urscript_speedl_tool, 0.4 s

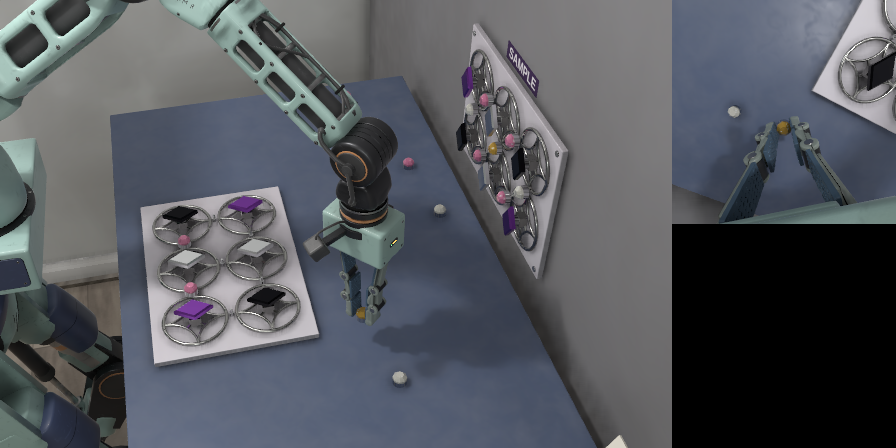R 28 929 847, 1 100 0, -81 1 58, 20. Base. Camera 1010, -1 67 74, 100 1 0

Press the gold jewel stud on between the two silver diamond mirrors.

speedl(in_tool([0.005, 0.245, -0.029, 0.00, 0.00, 0.30]), a=5)
rq_move(223)
set_base([0.000, 0.000, 0.000])
